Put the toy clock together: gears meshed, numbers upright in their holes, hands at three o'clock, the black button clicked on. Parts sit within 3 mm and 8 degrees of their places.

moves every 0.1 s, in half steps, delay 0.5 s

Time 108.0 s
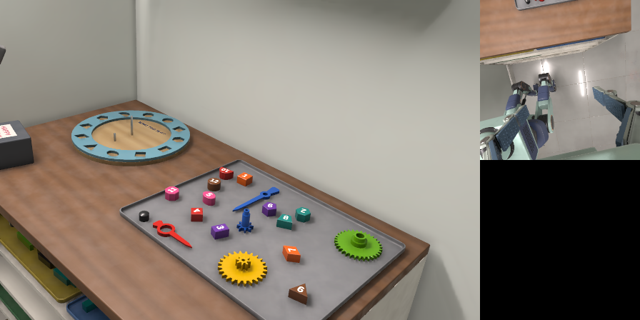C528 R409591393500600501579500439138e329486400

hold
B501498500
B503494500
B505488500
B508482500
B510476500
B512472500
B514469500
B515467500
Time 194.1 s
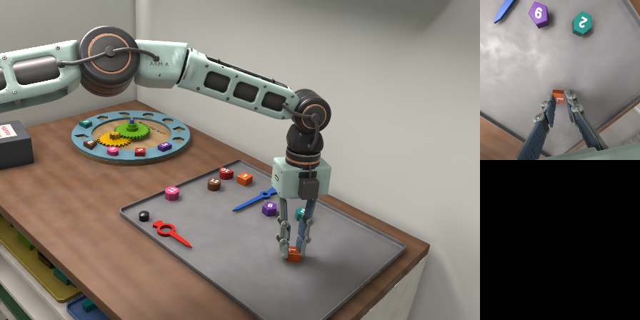C528 R537652451502600492597500526023e452561439

R422482568500542500500e440460561
R420486569500544500500e440464555
R422486568499544503500e442472545
R419486572499544503500e443476543
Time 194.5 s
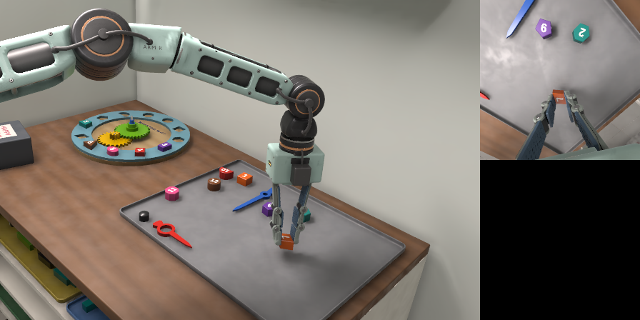C528 R532646455501600492599500516023e449555442

R419490572501542502500e442478541
R420490569501542502500
R422490568500544500500
R422492570498544501500
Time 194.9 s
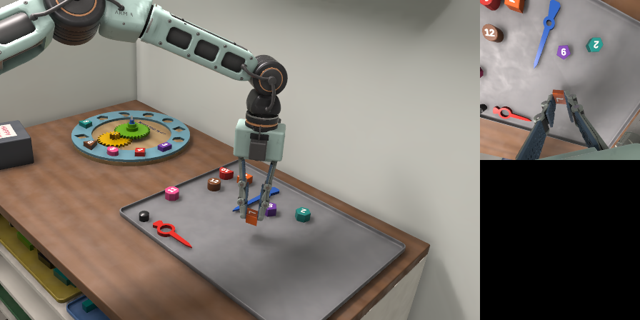C528 R514642470499600492599500483023e436545455

R419494572499544503500
R420494569501542502500e441496530
R418492570500544500500
R419494572500544500500
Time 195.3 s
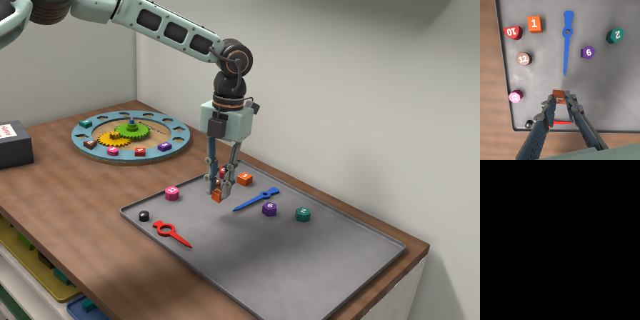C528 R497640485496600493588500452023e422539464

R422496570500542500500
R422496568501544502500
R420496569501544502500e444504518
R421496571500544500500e442508518
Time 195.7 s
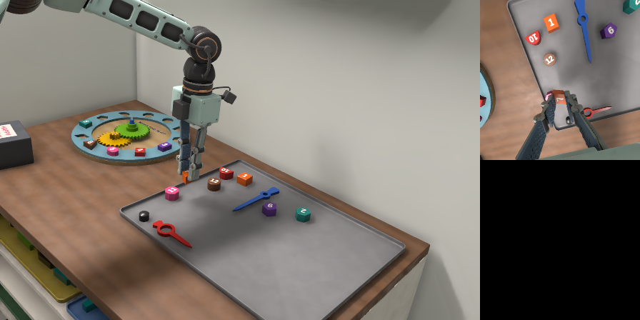C528 R478638500493600495567501426023e409537470

R419498572500544500500e446510517
R421498571502544499500
R420500569502544499500
R420500569501542502500
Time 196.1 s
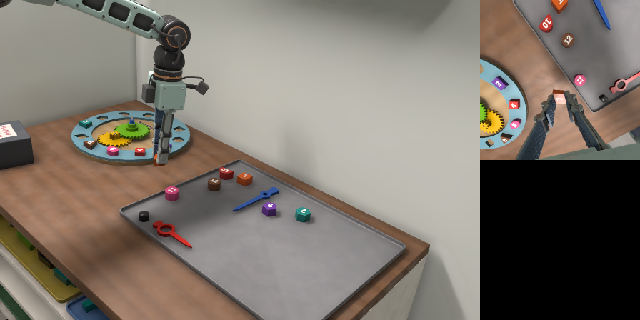C528 R460637516492600497538500408023e397536475

R422500568501542502500
R421502571500544500500e454524511
R419504572500544500500e455532512
R421508571500544500500
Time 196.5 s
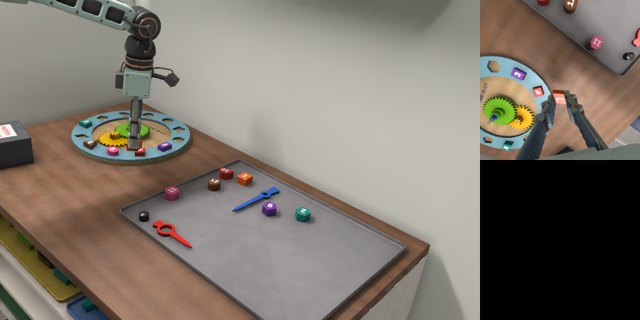C528 R442636531492600500505500400023e384538479

R423510567503544501500
R424514564503540501500
R432518558502536499500
R452522543500526500500
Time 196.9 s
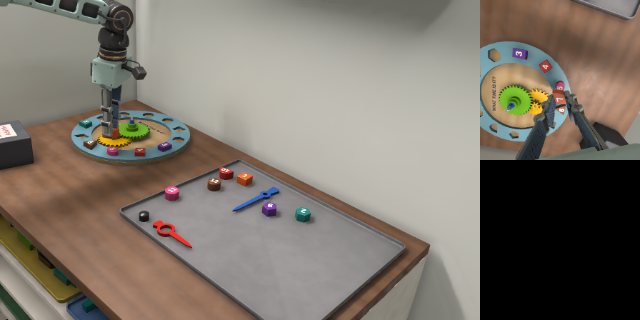C528 R424637546492600502473500404023e375542481

R469524528501518502500
R486516513
hold
hold
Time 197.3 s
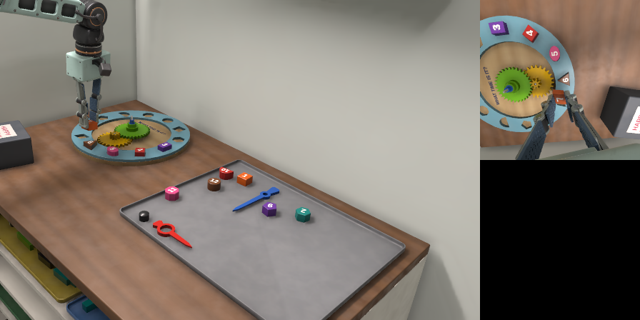C528 R406640562493600504442500419023e367552484

hold
R501514502
R501526502
R501526502502502499500
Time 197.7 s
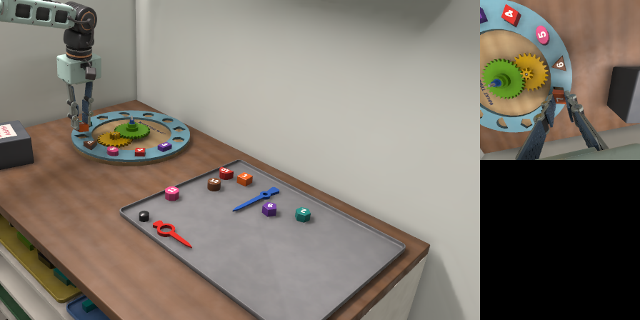C528 R401643565493600505435499424023e367556485

R500518500
R499514498
R500512500
R500508500
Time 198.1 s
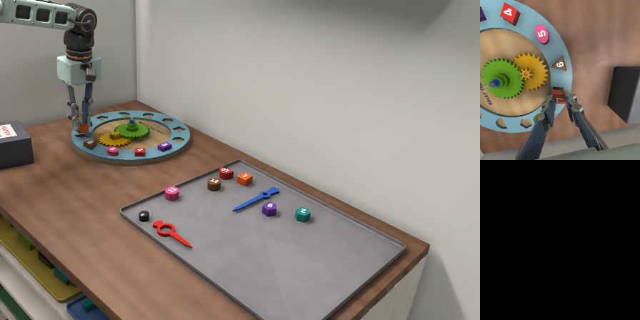C528 R401646566493600505435499424023e368557485

R500502500
hold
hold
R500500500500500500510
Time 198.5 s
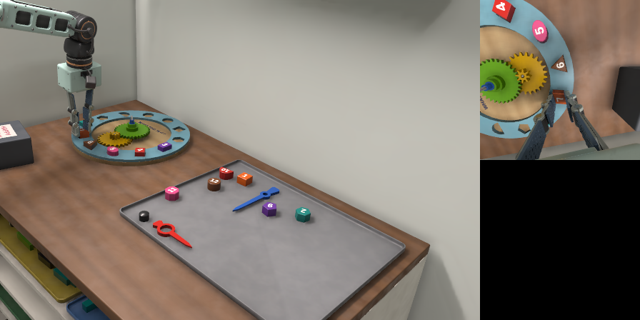C528 R401649566493600506435500424023e367558485

R500500500500500500508
hold
hold
R502490499
R502472499e497492499
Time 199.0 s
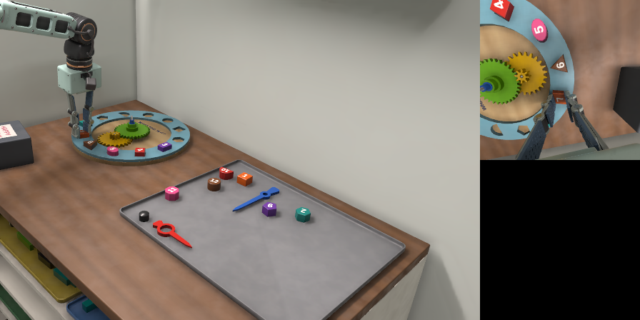C528 R401650566493600506435500424023e367558486

R519462489501494497500e494480496
R547466473502486495500
R573474459504480494500
R589484449503476492500
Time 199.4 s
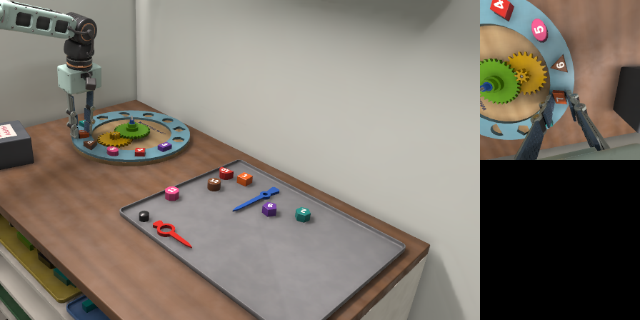C528 R401650566493600506435500424031e367558486

R591488448502476490508
R592490448504476489500e516474492
R592494448504474489500
R591496448502474490500
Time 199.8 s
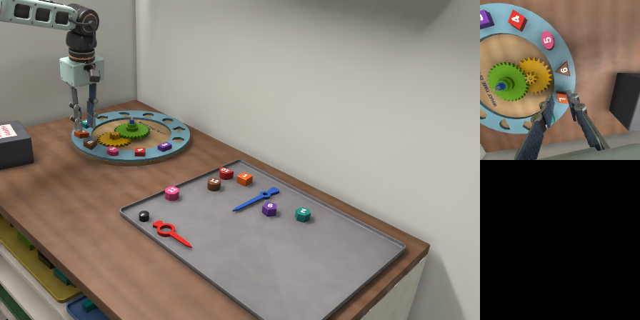C528 R406643563495600507439502421031e366554484

R592496448502476490500
R592498448501476488500e534484493
R592498448501476488500e536488492
R592498448501476488500e542488491
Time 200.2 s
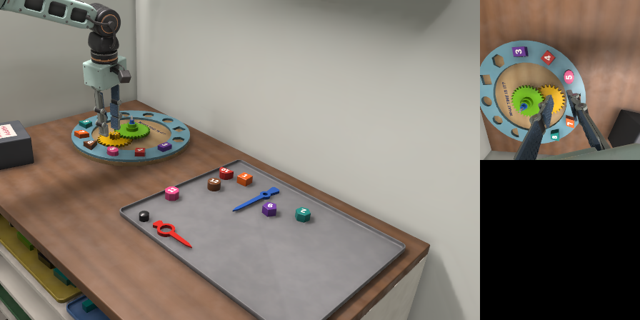C528 R427640552500600510454509411039e370546482

R592498448501476488500e546488489
R591500448501476488500e548490489
R591502448501476488500e551494487
R592502448501476488500e555496485
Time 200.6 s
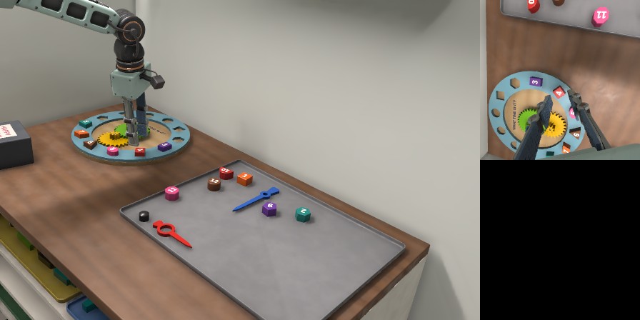C528 R447639541506599513473514405039e378541480

R591502448498476487500
R592500448498476487500
R591502448500476487500
R592502448500476487500
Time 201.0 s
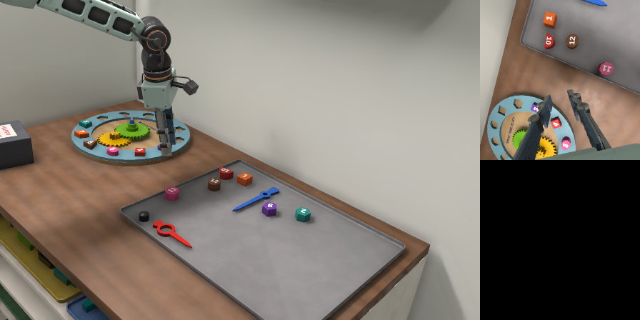C528 R468639529512598516493516402039e388538478

R591504450498476487500e560512476
R594504447498476487500e561518475
R592506448498476487500
R592506448498478486500
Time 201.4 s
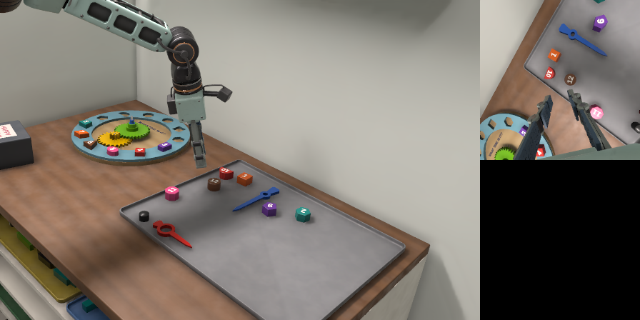C528 R488639518517597518513516402039e401538474

R592506448498478486500
R592508448498478486500
R589510449498478486500
R582512454498480487500e555536461
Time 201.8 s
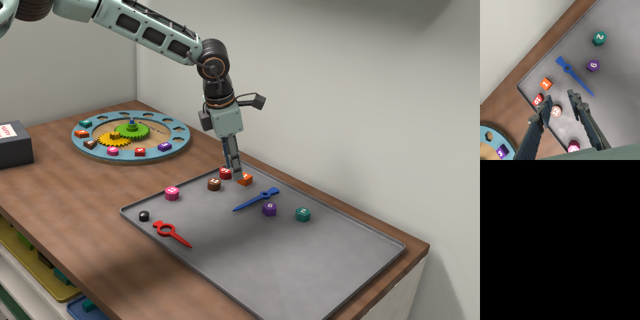C528 R509640507523595521532513406039e415540469

R570512460498482487500
R549516472498488492500
R530512484499494494500
hold
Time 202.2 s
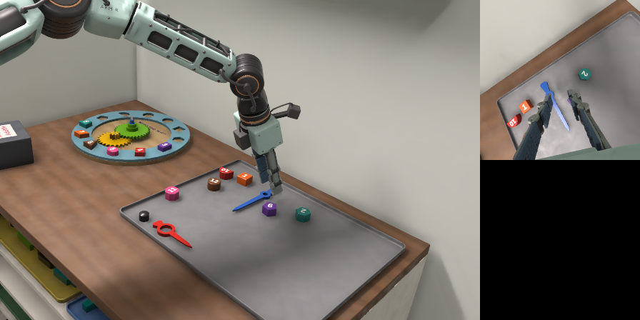C528 R530642495528593524549507413039e430545461

R502500499
hold
R500500500500500500500
R500504500
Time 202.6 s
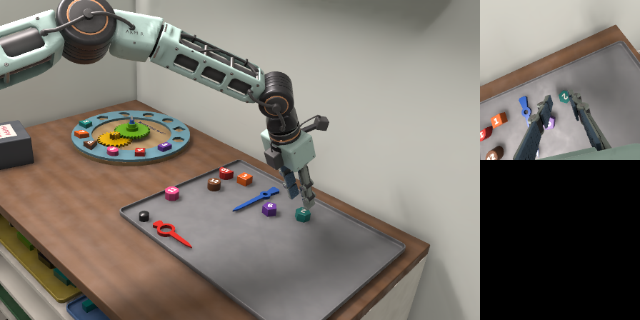C528 R546645486532591526561501421039e442554452

R500512500
R500520500
R500524500
R500520500
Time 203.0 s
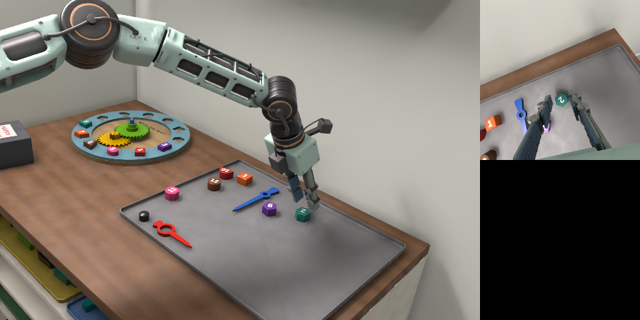C528 R547646486533591526561501421039e442553452

R500512500
R500506500
hold
hold
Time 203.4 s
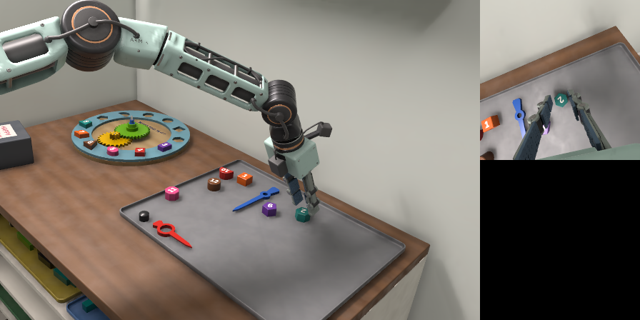C528 R547649486533591526562501421039e442555452

R500500500500500500461
hold
hold
hold
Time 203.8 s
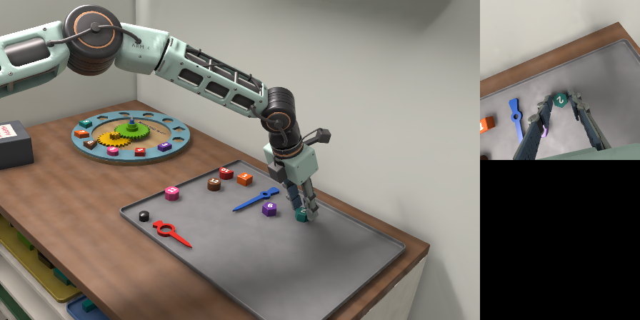C528 R547651486533591526562501421039e443556452

hold
hold
hold
hold
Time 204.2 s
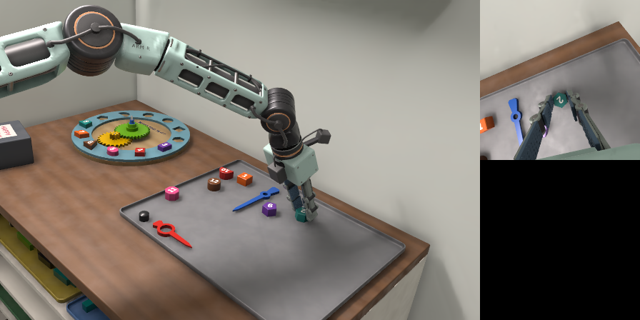C528 R547651486533591526562501421030e443556452

R496480502500496500500
R489464501500492500500
R467458500500476500500
R445464500500458500500
R428470498501446502500e483438484
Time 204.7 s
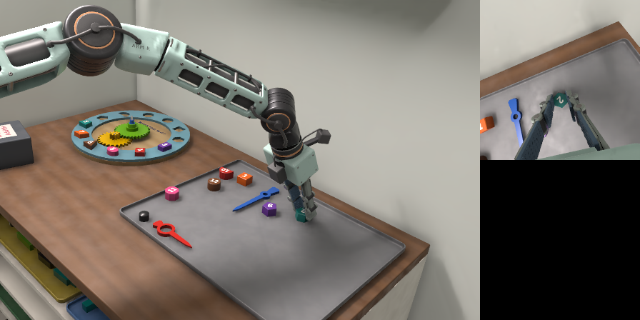C528 R547651486533591526562501421029e443556452

R420480500499442503500e487448482
R419490501499438503500e491456476
R419494501498438501500e496466478
R420500500499438503500e496476482
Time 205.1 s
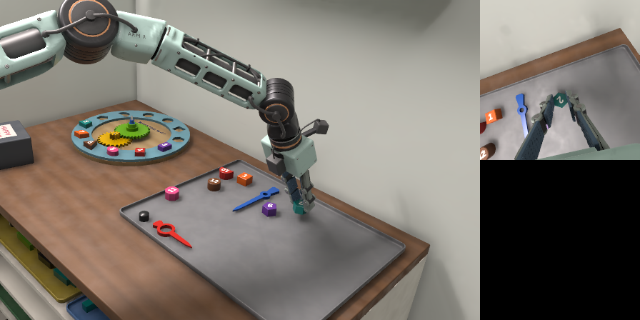C528 R543645486531590529569500427029e441549451

R420502500499440503500
R420506500501438502500
R421510502501440502500
R426514502500444500500
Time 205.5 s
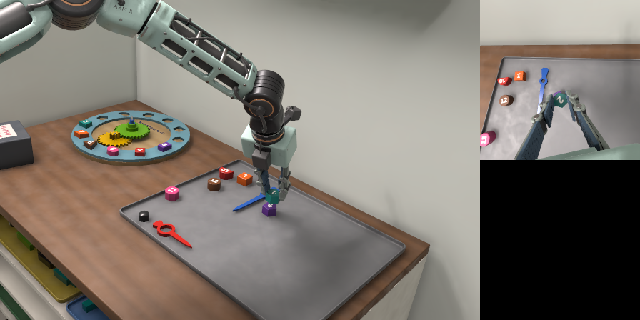C528 R527640486517590540593500462029e438536447

R434520500498450501500
R449524500499462503500
R467526500501474502500e502514510
R485516501500486500500e502510508
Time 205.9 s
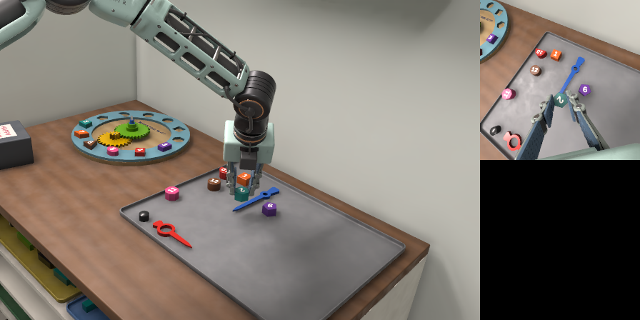C528 R509640486497590543600499508029e437531443

Re500504504
hold
R500500500
R500502500
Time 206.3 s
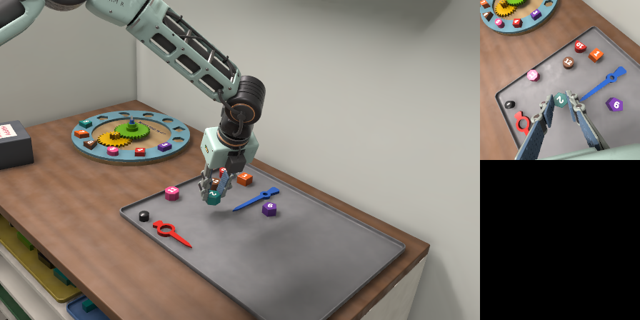C528 R495644486482590539590500543029e437531443

R500512500
R500524500
R500522500
R500514500
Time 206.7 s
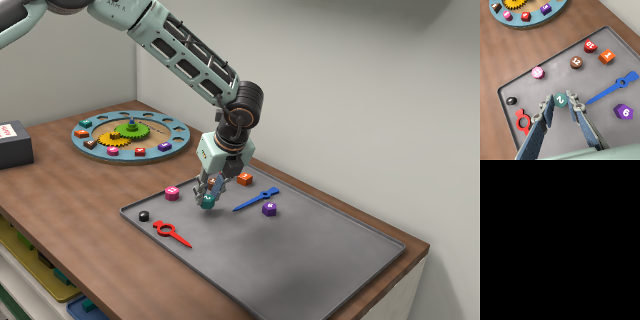C528 R493646486479590538587500549029e437532444

hold
hold
R500500500
hold
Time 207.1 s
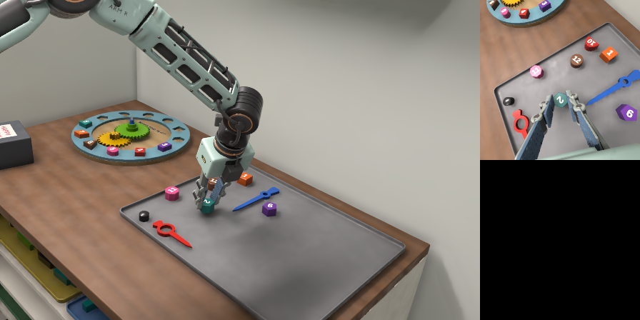C528 R493650486479590537587500549029e438534445

R500500500500502500510
R502500499500502500508
hold
hold
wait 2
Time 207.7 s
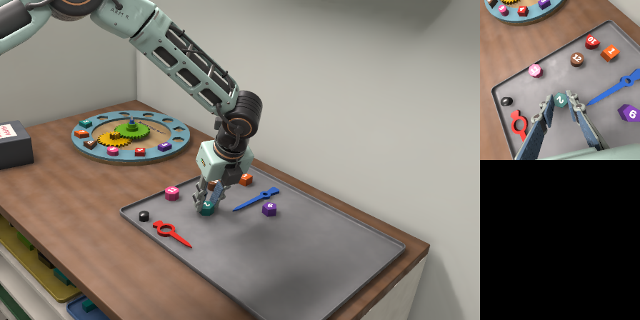C528 R493651486480590538587500549029e438534445

R498484501
R498468501495498498500
R498472501477498489500
R497486504462500480500
R496492506452500474500
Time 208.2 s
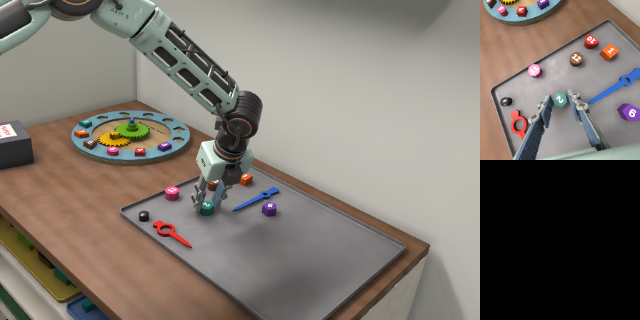C528 R493651486480590538588500548037e438535445

R497494504447500472500e417520590
R497496504444502471500
R498498505444502471500
R500500504447500472500
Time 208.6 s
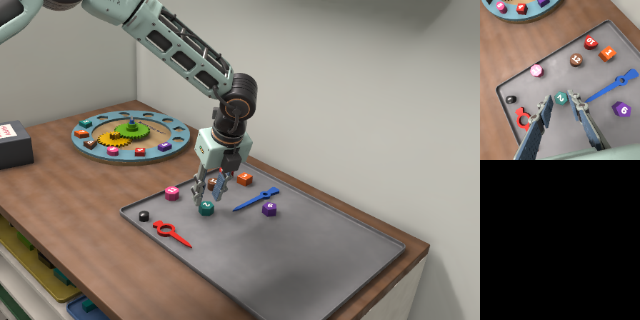C528 R493646486485595528587500549037e434531447

R499502503453500476500
R499504503462500480500
R499504503473500486500
R498504501487500491500
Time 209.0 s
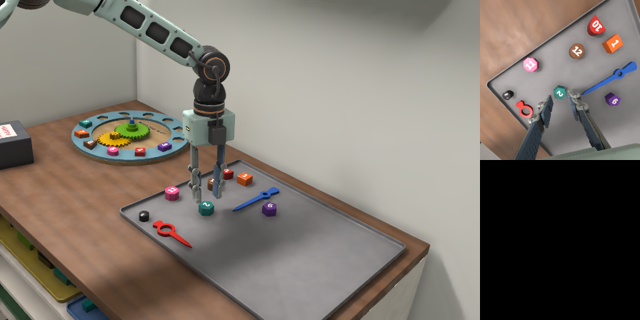C528 R492645487508598484588500548037e413537469

hold
hold
hold
R500510500499498503500
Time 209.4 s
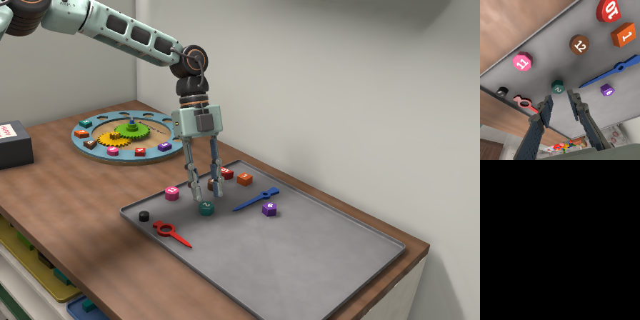C528 R492645488521589460588501548037e405548477

R502518499
R502524499
R499524498
R500516500e498514505
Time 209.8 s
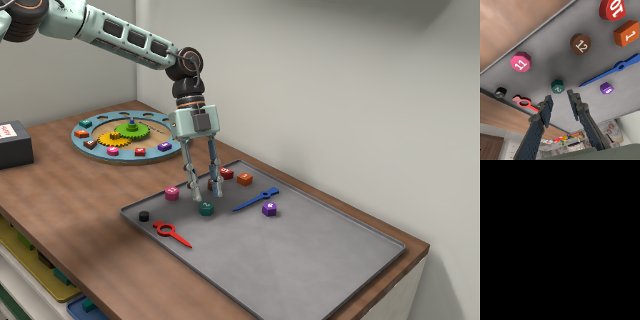C528 R492646488524587456588500548037e403552479

R500508500
hold
hold
hold
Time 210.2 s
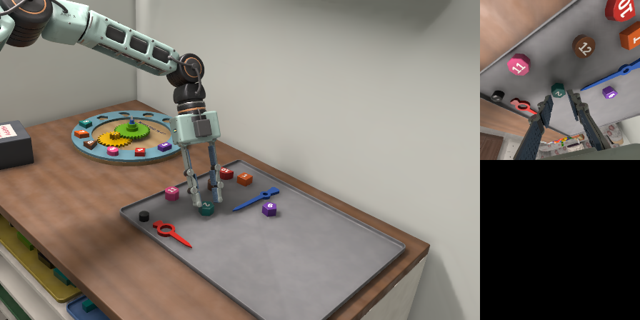C528 R492650487523587456587501549037e405554479

R500500500500500500463
hold
hold
hold
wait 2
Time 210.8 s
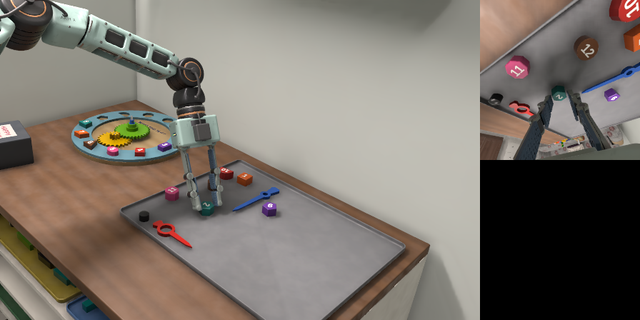C528 R492651487523587456587501549037e404555480

hold
hold
R497484508500496500500
R494468520500490500500
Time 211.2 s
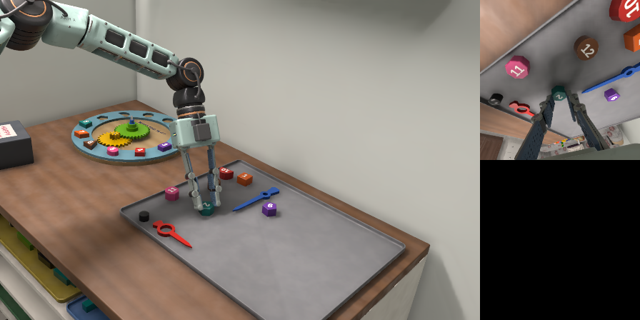C528 R492651487523587456587501549030e404555480

R486466546500478500500
R480472574500466500500
R473478592500458500500
R470480600500452500500
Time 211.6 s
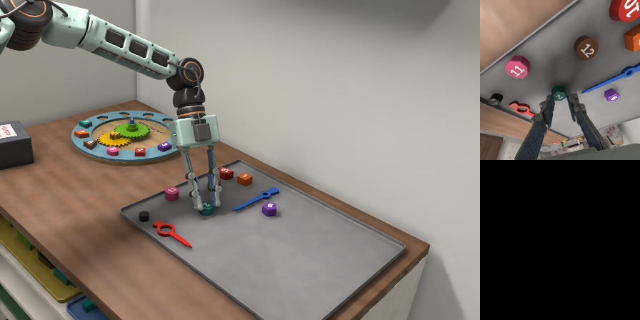C528 R492650488524587457587501550029e404555480

R472484604500450500500e460496508
R470488605502448499500
R472492604502448499500
R471492602500450500500
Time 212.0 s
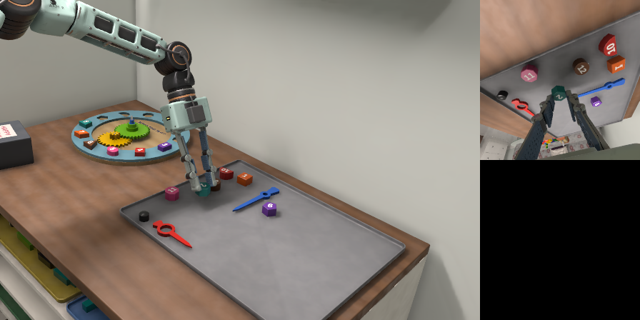C528 R487644502533587463573501569029e397550481

R470494605500450500500
R472498604502450499500
R472498604502448499500
R472500604503448501500
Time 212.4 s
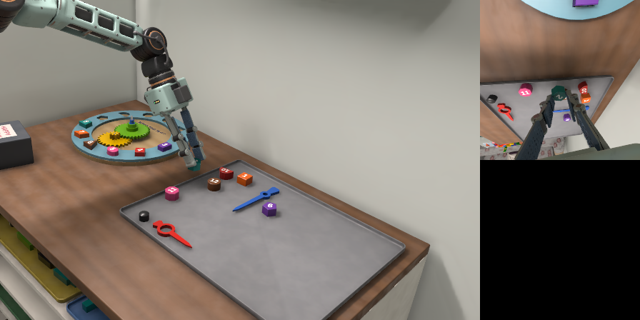C528 R481641522544587477545501589029e391550482

R474504599503452501500
R477508588502458499500e513532505
R481512568500466500500e511536504
R488516545501476502500
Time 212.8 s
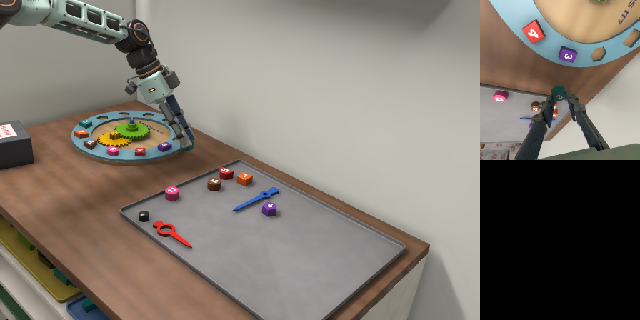C528 R474640545549587495508501600029e389551483

R495510522503488501500
R499504507
hold
hold
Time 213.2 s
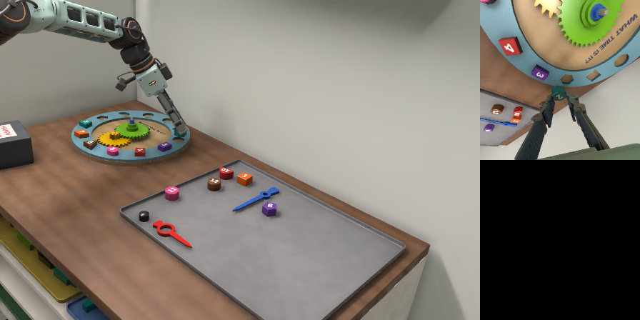C528 R468641566548587512474501597029e392557484

R500514500
R500528500
R502528499
R500518500
